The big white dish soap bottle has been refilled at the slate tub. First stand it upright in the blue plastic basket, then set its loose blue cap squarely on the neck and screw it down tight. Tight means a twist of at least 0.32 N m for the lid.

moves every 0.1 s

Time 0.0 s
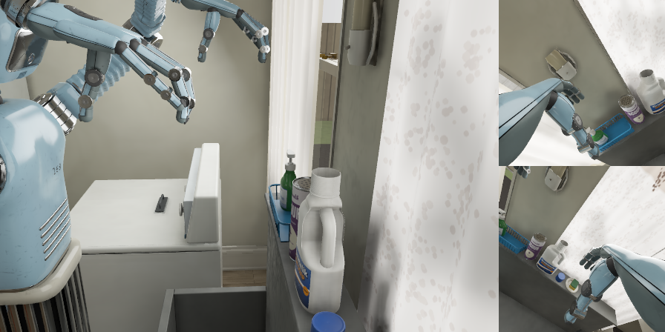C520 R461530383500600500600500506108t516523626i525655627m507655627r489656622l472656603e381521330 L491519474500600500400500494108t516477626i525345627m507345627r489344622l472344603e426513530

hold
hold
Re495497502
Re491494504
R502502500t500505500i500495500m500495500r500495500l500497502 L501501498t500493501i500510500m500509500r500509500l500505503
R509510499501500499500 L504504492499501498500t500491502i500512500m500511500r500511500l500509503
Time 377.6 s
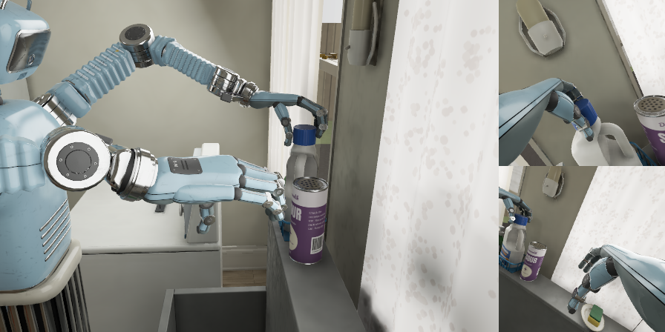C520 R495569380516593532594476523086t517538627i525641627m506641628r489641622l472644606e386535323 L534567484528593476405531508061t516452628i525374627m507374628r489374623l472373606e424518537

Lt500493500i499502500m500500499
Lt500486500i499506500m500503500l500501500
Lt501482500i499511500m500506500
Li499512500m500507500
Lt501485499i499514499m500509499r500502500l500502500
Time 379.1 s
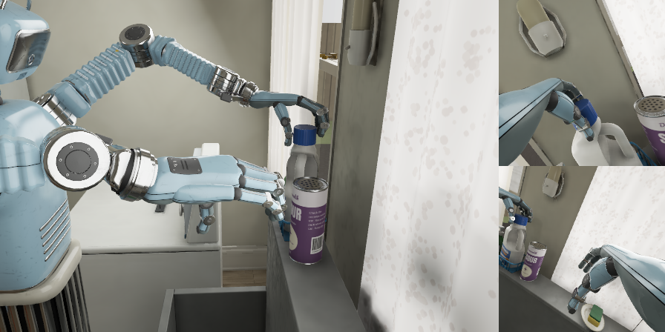C520 R495569380516593532594476523086t517538627i525641627m506641628r489641622l472644606e386535323 L534567484528593477405531508069t516452629i525367628m507366628r489369623l472367607e424518537

L499501500t500504499l500496500
hold
Lt500498500m500501500
hold
Lt500499500
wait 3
L500500500
hold
hold
Lt500495500i500504500m500505500r500504500l500504500
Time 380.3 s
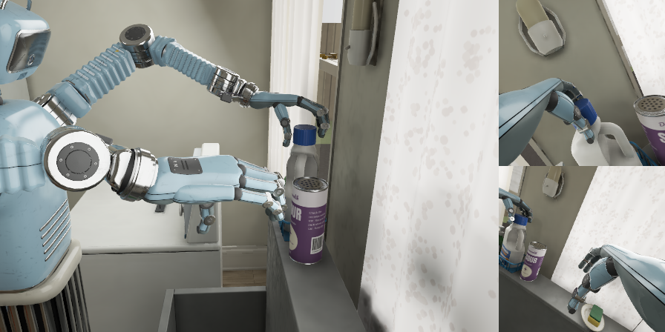C520 R495569380516593532594476523086t517538627i525641627m506641628r489641622l472644606e386535323 L534568484528593477405531508072t516455628i525367628m507367627r489366623l472364606e424518537

L499500500i500505500
Lt500495500i500505500m500505500r500504500l500504500
Lt500495500i500505500m500505500r500504500l500504500
Lt499500500i500505500m500505500r500504500l500504500
Lt500498500i499501500m500501500r500506500l500505500
Lt500491500i499505500m500502499
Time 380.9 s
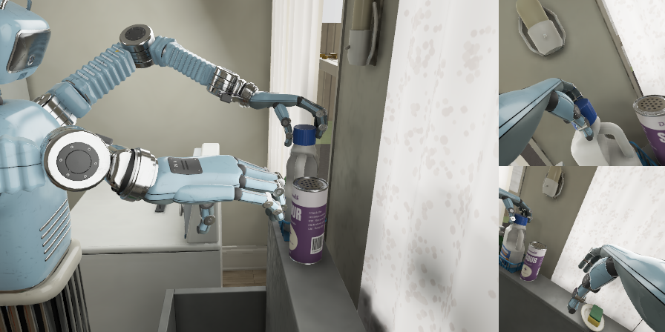C520 R496569380516593532594476523086t517538627i525641627m506641628r489641622l472644606e386535323 L534568484528593477405531508060t516450628i525373627m507373628r489374623l472372606e424519537

Lt501484500i499509500m500504499
Lt501483500i499511500m500506500
Lt501484499i499513499m500508499r500501500l500502500
L500500501500501500500i499514499m500509499r500502500
hold
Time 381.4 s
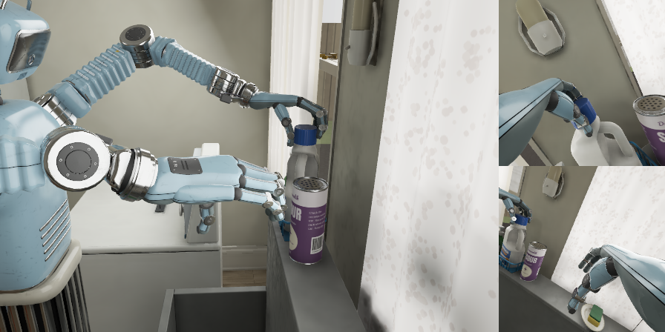C520 R495569380516593532594476523086t517538627i525641627m506641628r489641622l472644606e386535323 L534568484528593476405531509055t516444628i525373627m507372627r489378623l472375606e424519538

hold
hold
Lt500493500i499508500m500505500
Lt500499500i500501500m500501500
Lt500502500i500498500m500498500r500498500l500498500
L500500500t500504500i500496500m500496500r500495500l500495500
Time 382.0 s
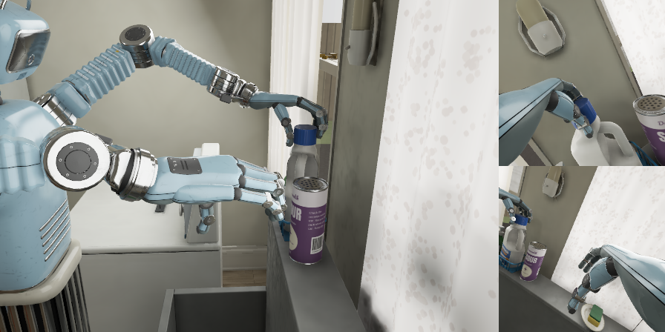C520 R495569380516593532594476523086t517538627i525641627m506641628r489641622l472644606e386535323 L534568484528593476405531509059t516446628i525371628m507370627r489378623l472374607e424519538

Lt500508500i500494500m500493500r500488500l501492500
Lt500510500i500494500
Lt500509499i500498500m500499500l500494500
Lt500504499l500495500
Lt500500499
hold
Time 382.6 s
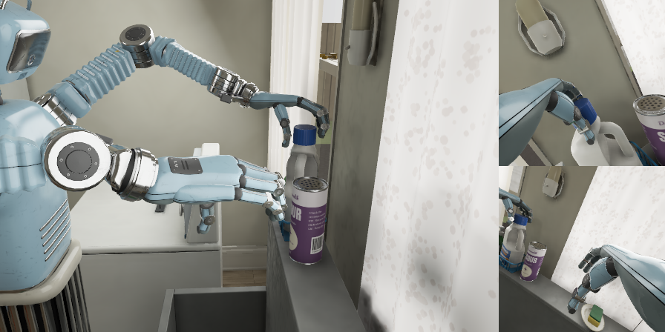C520 R495569380516593532594476523086t517538627i525641627m506641628r489641622l472644606e386535323 L534568484528593476405531509073t516456628i525366628m507366628r489367623l473363607e424519537

Lt500499500
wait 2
Lt500495500i500505500m500505500r500504500l500504500
hold
Lt500495500i500505500m500505500r500504500l500504500
Lt500495500i500505500m500505500r500504500l500504499
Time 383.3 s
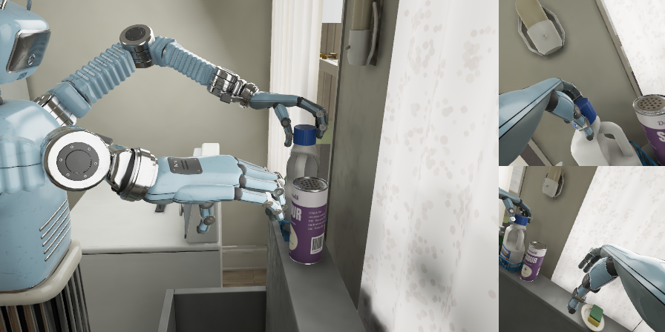C520 R495569380516593532594476523086t517538627i525641627m506641628r489641622l472644606e386535323 L534568484528593476405531509062t516450628i525372628m507371628r489371623l473368607e424519537

Lt500501500i500505500m500505500r500505500l500504499
Lt500498500i500501500m500501500r500505500l500506500
Lt500492500i499504500m500502499
Lt500484500i499508500m500504499
Lt500482500i499511500m500506500
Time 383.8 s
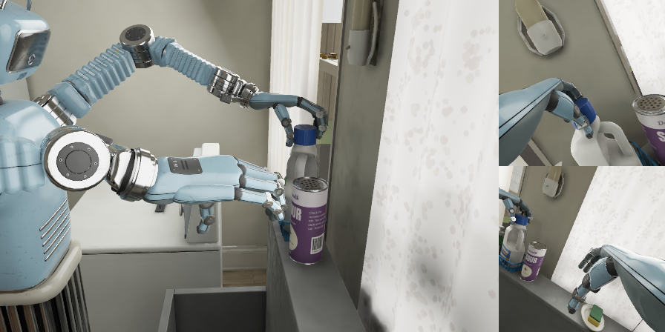C520 R495569380516593532594476523086t517538627i525641627m506641628r489641622l472644606e386535323 L534568484528593476405531509056t516445628i525373628m507372627r489376623l473374606e424519537

Lt500483499i499513499m500508499r500502500l500501500
Lm500509499
Lt501487498i499514499l500501500
hold
hold
hold
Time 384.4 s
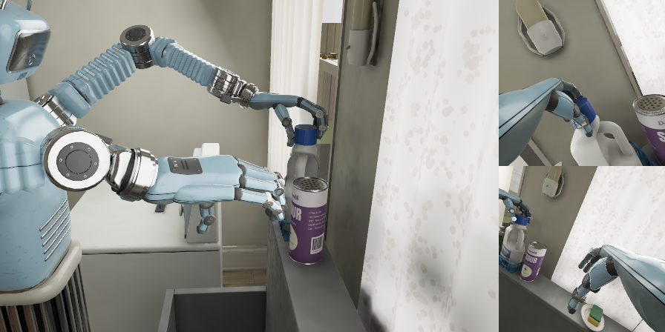C520 R495569380516593532594476523086t517538627i525641627m506641628r489641622l472644606e386535323 L534568484528593476405531509055t516444628i525373628m507372627r489378623l473375606e424519538

hold
Lt501489500i499511500m500507500
Lt500496500i500504500m500503500
Lt500501500i500499500m500499500r500499500l500499500
Lt500503500i500497500m500497500r500497500l500497500
Lt500505500i500495500m500495500r500494500l500494500
Lt500510500i500493500m500493500r500489500l500489500
Lt500510499i500496500m500497500
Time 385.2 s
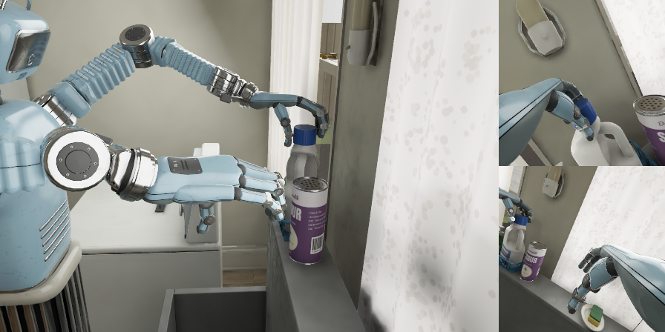C520 R495569380516593532594476523086t517538627i525641627m506641628r489641622l472644606e386535323 L534568484528593476405531509071t516453628i525366628m507365628r489369623l472366607e424519538

L500501500t500508499i499500500m500501500
Lt500502500
Lt500499500
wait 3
Lt500495500i500504499m500504499r500504500l500504500
hold
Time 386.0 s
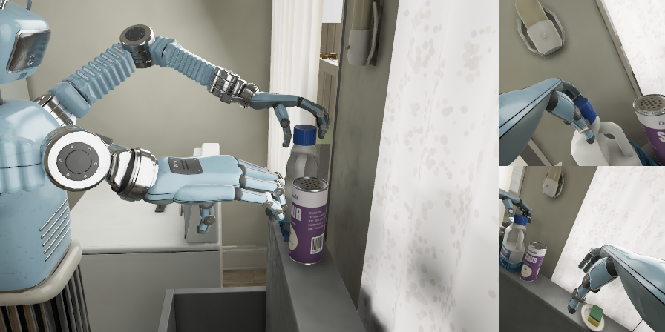C520 R495569380516593532594476523086t517538627i525641627m506641628r489641622l472644606e386535323 L534568484528593476405531509070t516455628i524368627m507368627r489367623l473364607e424519537

Lt500495500i500505500m500505500r500504500l500504500
Lt500495500i500506500m500505500r500504500l500504500
Lt499500500m500505500r500504500l500504500
Lt500498500i500501500m500501500r500506500l500506500
Lt500492500i500505500m500502500
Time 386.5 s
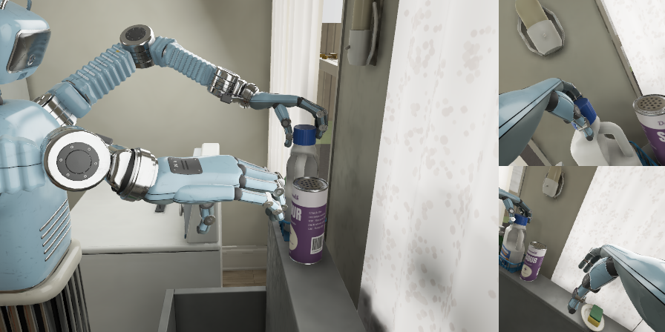C520 R496569380516593532594476523086t517538627i525641627m506641628r489641622l472644606e386535323 L534568484528593476405531509061t516451628i525373627m507373627r489374623l472372607e424519537

Lt501484500i500509500m500504500
Lt501483500i499511500m500506500
Lt500483499i499513500m500508499r500502500l500501500
L499500500500499501500i499514500m500509499l500502500
hold
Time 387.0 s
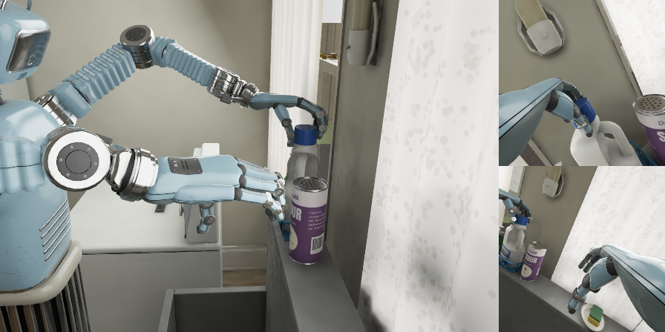C520 R495569380516593532594476523086t517538627i525641627m506641628r489641622l472644606e386535323 L534568484528593476405531508055t516444628i525373627m507372627r489378623l472375606e424519537

Lt501487499m500510499
L500500501
hold
hold
L500500500500500500500
Lt501493500i499508500m500505500
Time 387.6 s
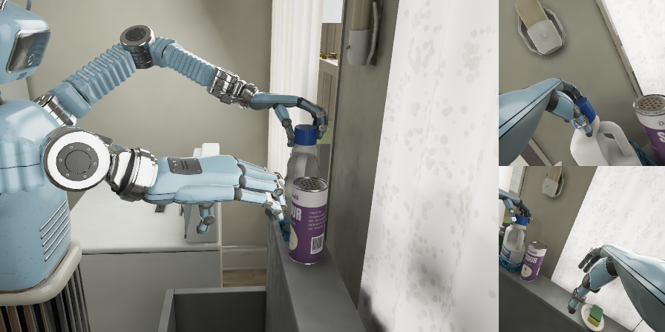C520 R495569380516593532594476523086t517538627i525641627m506641628r489641622l472644606e386535323 L534568484529593477405531508054t516444628i525373627m507372627r489378623l472376607e424519538

Lt500499500i500501500m500501500
Lt500502500i500498500m500498500r500498500l500498500
Lt500503500i500496500m500496500r500495500l500495500
Lt500508500i500494500m500493500r500488500l500491500
Lt500509499i500494500
Lt500509499i500498500m500499500l500494500
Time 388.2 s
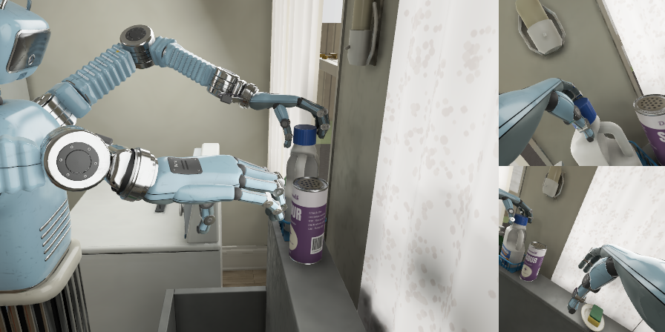C520 R495569380516593532594476523086t517538627i525641627m506641628r489641622l472644606e386535323 L534568484528593477405531508072t516454628i525366627m507365627r489367623l472367607e424519537

L499500500t500504499l500495500
Lt500501500
Lt500499500
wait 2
Lt500495500i500505500m500505500r500504500l500504500
hold
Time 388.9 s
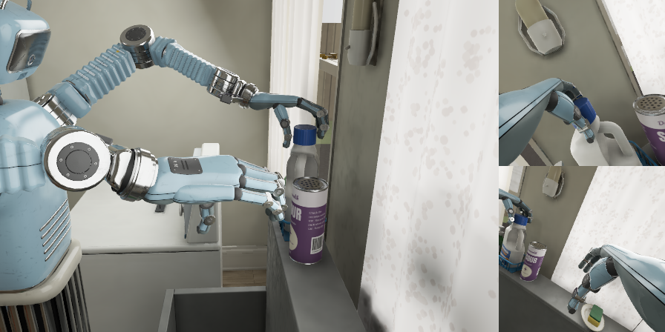C520 R495569380516593532594476523086t517538627i525641627m506641628r489641622l472644606e386535323 L534568484528593477405531508067t516453628i525369627m507369627r489368623l472365607e424519537

Lt500495500i500505500m500505500r500504500l500504499
Lt500495500i500505500m500505500r500505500l500504499
Lt500495500i500505500m500505500l500504500
Lt500498500i499501500m500501500r500506500l500506500
Lt500492500i499505500m500502499
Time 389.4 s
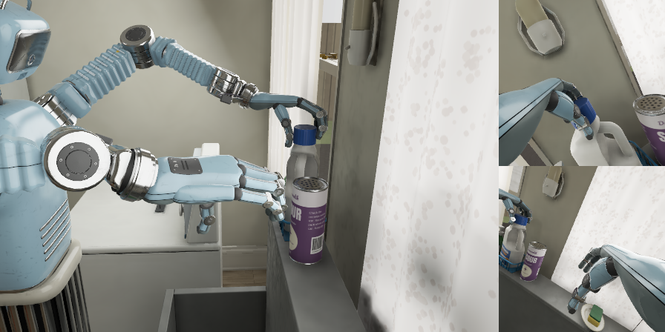C520 R495569380516593532594476523086t517538627i525641627m506641628r489641622l472644606e386535323 L534568484528593477405531508060t516449628i525373627m507372628r489376623l472373606e424519538

Lt500486500i499509500m500505499
Lt500484500i499512500m500506500
Lt501484499i499514499m500509499r499501500l500501500
Lr499502500l500502500
hold
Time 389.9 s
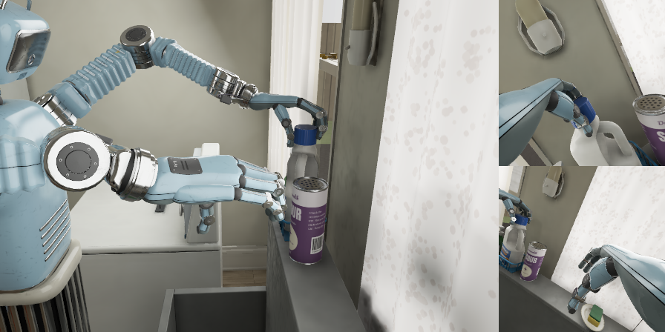C520 R495569380516593532594476523086t517538627i525641627m507641628r489641622l472644606e386535323 L534568484528593477405531508055t516444628i525373627m507372627r488378623l472376606e424519538

hold
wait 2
L500499501
Le499495497
hold
L499499501500501500500
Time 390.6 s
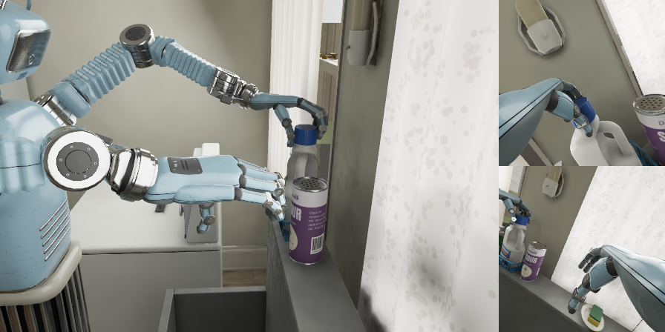C520 R495569380516593532594476523086t517538627i525641627m506641628r489641622l472644606e386535323 L534568484528593476405531508055t516444628i525373627m507372627r488379623l472376606e424518537

hold
Lt500489500i499511500m500508500
Lt500496500i500504500m500503500
L500499500t500501500i500499500m500499500r500499500l500499500
Lt500503500i500497500m500497500r500497500l500497500
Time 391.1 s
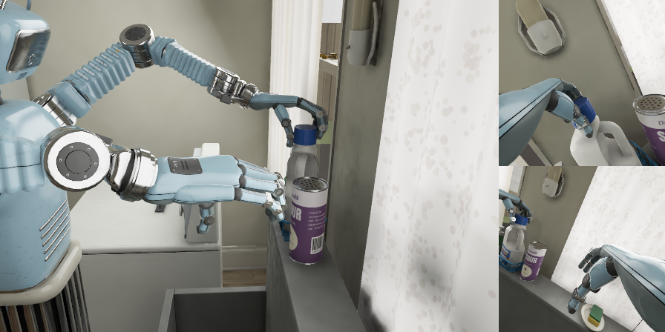C520 R495569380516593532594476523086t517538627i525641627m506641628r489641622l472644606e386535323 L534568484528593476405531509058t516446628i525372627m507371628r488379623l472376606e424519537

Lt500505500i500495500m500495500r500494500l500494500
Lt500509500i500493500m500493500r500488500l501491500
Lt500510499i500496500m500497500
Li500499500l500495500
Lt500502499m500502500l500496500
hold
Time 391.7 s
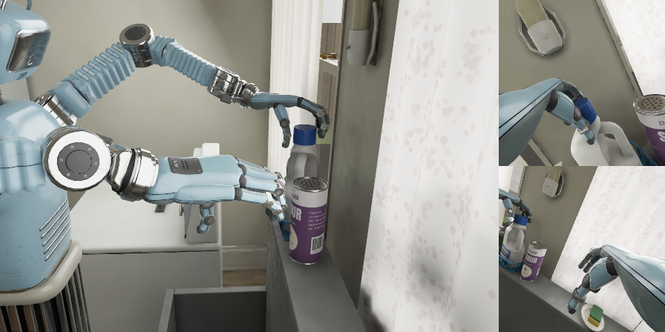C520 R496569380516593532594476523086t517538627i525641627m506641628r489641622l472644606e386535323 L534568484528593476405531509074t516456628i525366628m507366628r488366623l473364606e424518537

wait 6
L499501499
hold
L500500500
hold
Lt500495500i500505500m500504500r501504500l500505500
